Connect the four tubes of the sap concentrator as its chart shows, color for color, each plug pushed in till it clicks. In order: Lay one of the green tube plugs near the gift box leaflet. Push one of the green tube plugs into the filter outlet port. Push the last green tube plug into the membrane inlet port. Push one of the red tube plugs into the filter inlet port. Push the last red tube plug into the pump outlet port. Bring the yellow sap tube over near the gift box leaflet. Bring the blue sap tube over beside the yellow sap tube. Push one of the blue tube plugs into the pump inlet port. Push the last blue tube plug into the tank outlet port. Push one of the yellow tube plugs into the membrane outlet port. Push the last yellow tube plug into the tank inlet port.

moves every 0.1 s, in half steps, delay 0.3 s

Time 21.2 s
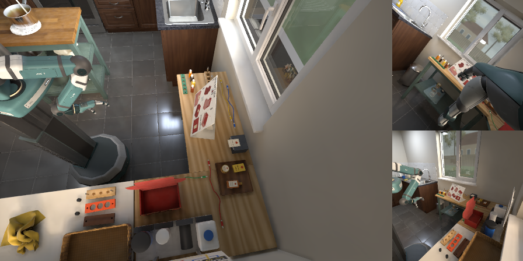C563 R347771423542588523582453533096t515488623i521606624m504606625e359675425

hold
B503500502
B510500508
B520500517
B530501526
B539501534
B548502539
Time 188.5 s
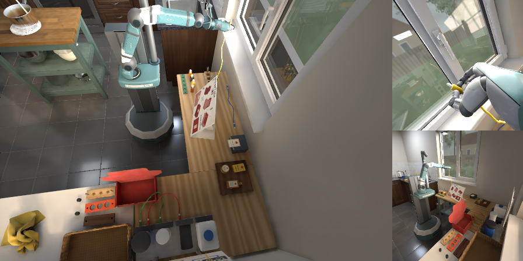C563 R564681536565534568572500431001t518534605i518557607m507544563e421663508

hold
hold
hold
hold
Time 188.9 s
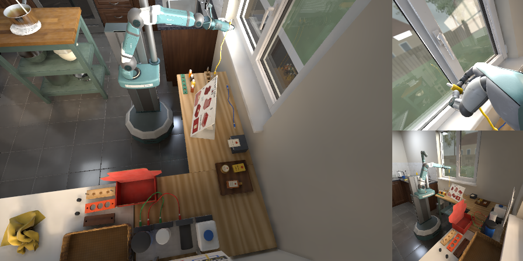C563 R564681536565534568572500431001t518534605i518557607m507544563e421663508

hold
hold
R478498495498500501500
R456498493496500504500
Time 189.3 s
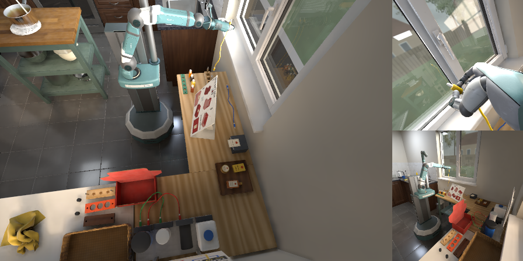C563 R564681536565534568572500431001t518534605i518557607m507544563e421663508

R438494488492498506500
R428494486490498507500
R419496484491498509500
R411494482492498511500
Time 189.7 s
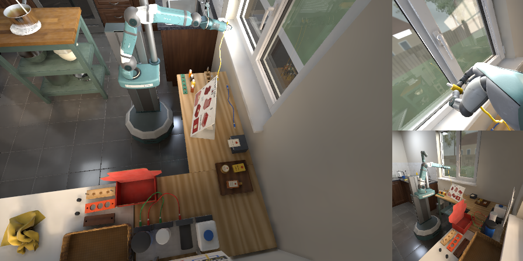C563 R556681534564538567572499431001t518534605i518557607m507544563e413660507

R406494477489500510500
R407494470489500510500
R414494458490504512500
R423496444492508511500
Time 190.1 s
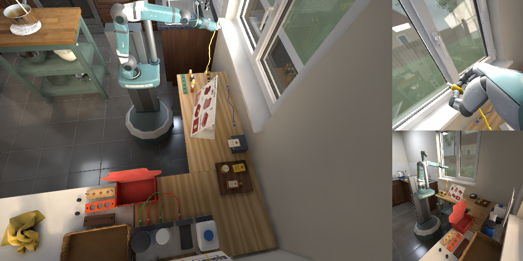C563 R537680530561546565573499432001t518534605i518557607m507544563e395656504

R437496431494512510500
R448496418494516510500
R462498410496518511500
R475498405499520512500
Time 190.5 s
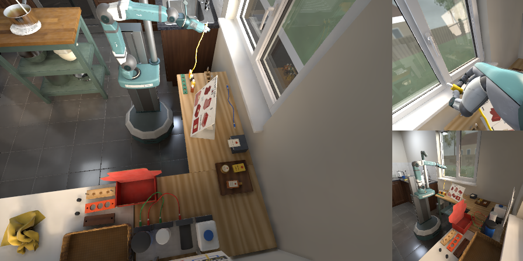C563 R520680518561554559569500428001t518534605i518557607m507544563e379656503

R486498400499522512500
R490500398500524509500
R489500396500524504500
R486498395500524500500
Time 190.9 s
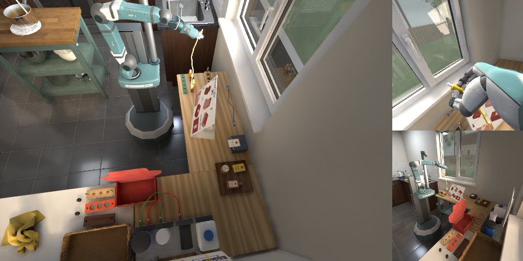C563 R514679498564559549558504419001t518534605i518557607m507544563e375657505

R484500396500524496500
R480502396498524492500
R475502396499524494500
R474500397500526496500
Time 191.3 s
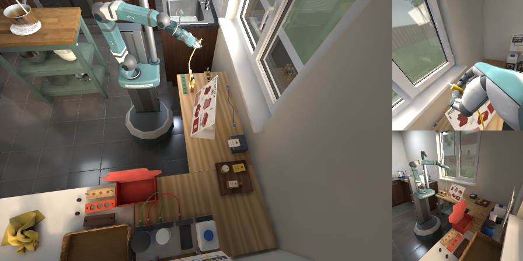C563 R512680477571559538543505410001t518534605i518557607m507544563e375657507

R474502397499526494500
R470502399497524490500
R466502401496524488500
R466502401496524488500
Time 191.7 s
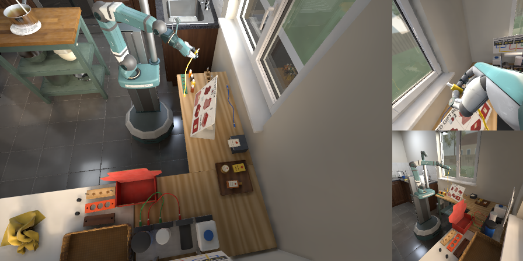C563 R507680456579556524527503404001t518534605i518557607m507544563e376657509

R469504406498524492500
R470502412499522494500
R473500424500518496500
R478500437500514496500
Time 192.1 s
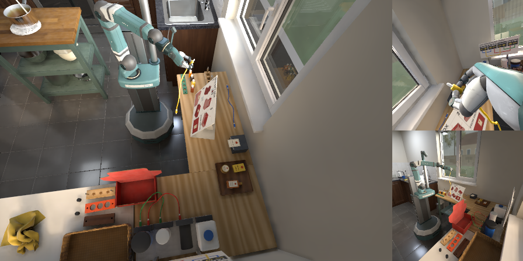C563 R501680437586550510511500401001t518534605i518557607m507544563e378657510

R482502451498512496500t500509496i502489494m500501500
R487500464499508498500
R491500478
R496500491500502500500
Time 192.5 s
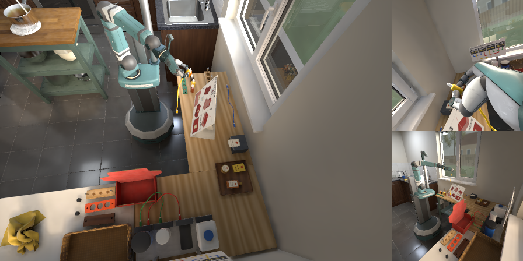C563 R497680423588547500500500400001t518534606i518557607m507544563e381656509

hold
hold
hold
hold
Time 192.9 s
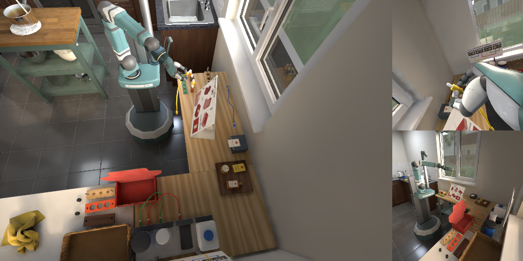C563 R496680421588547498498500400002t518534606i518557607m507545563e382656509

hold
B504500500
B511500500
B520500501
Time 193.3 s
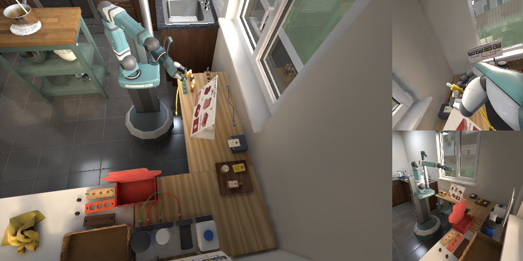C563 R496680420588547498498500400002t518534606i518557607m507545563e382656509

B529500501
B537500501
B544500501
B551500502
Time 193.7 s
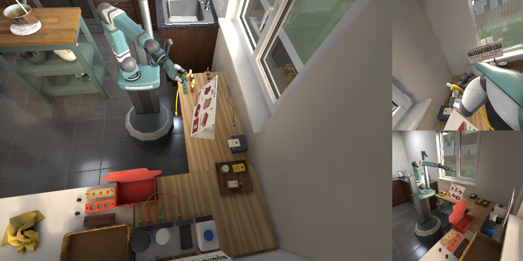C563 R497680413588547498498500400002t518534606i518557607m507545563e383656501

B557500502
B562500502
B566500502
B568500503
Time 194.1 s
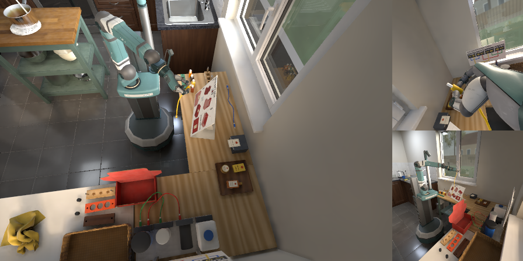C563 R499680392588547499499500400002t518534606i518557607m507545563e385656480

B570500503
B570500503
R500500500 B570500502
B568500502
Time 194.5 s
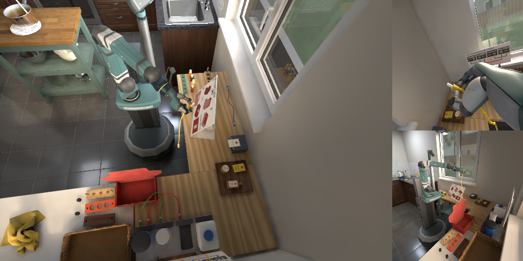C563 R503680363588547499499500400002t518534606i519557607m507545563e389656450

B566500502
B562500502
B557500502
B551500502
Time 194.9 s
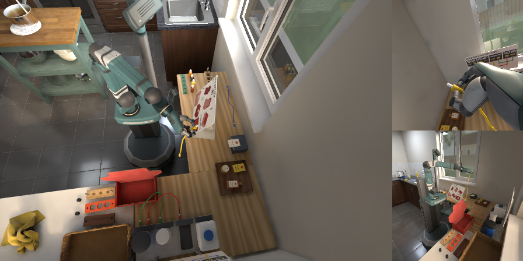C563 R507681334588547500500500400002t518534606i519557607m507545563e392656421

B545500502
B538500502
B530500501
B521500500
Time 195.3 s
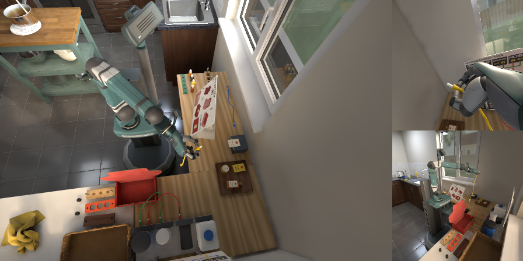C563 R511681312588547500500500400002t518534606i519557607m507545563e395656398

B512500500
hold
hold
B500500500
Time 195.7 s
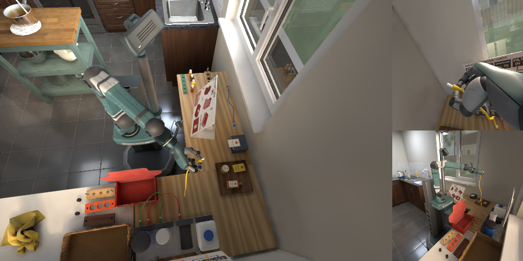C563 R512681303588547501501500400002t518534606i519557607m507545563e396656388

hold
hold
hold
hold
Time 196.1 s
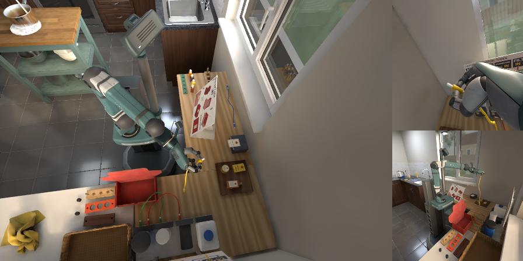C563 R512681303588547501501500400002t518534606i519557607m507545563e396656388

R500500500
hold
hold
hold
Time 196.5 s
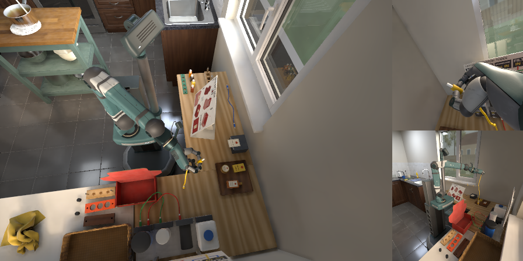C563 R512681303588547501501500400002t518534606i519557607m507545563e396656388

hold
Rt502509496
hold
hold
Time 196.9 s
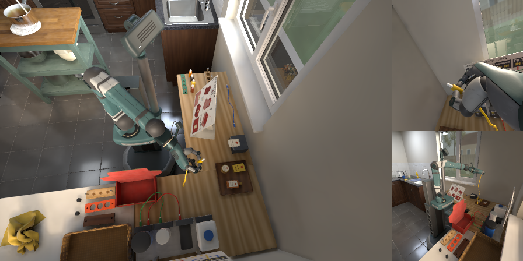C563 R512681303588547501501500400002t518534606i519557607m507545563e396656388

hold
hold
hold
hold
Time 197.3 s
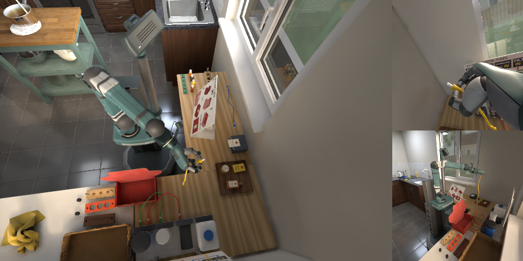C563 R512681303588547501501500400002t519534606i519557607m507545563e396656388

hold
hold
hold
hold
